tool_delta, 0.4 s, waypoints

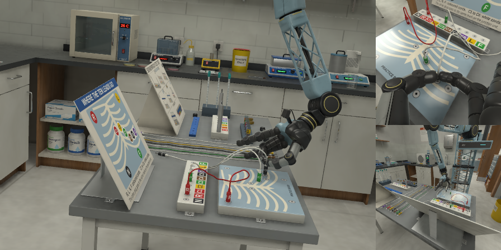R 281 432 1367, -67 63 -40, -51 0 86, 0, tips 0 -13 158, 30 122 159, 0 10 161, -30 123 159. Camera 1298, 2 24 97, 100 -9 0

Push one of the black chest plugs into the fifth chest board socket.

R493501507t500505497i500493506m500491495r500496503
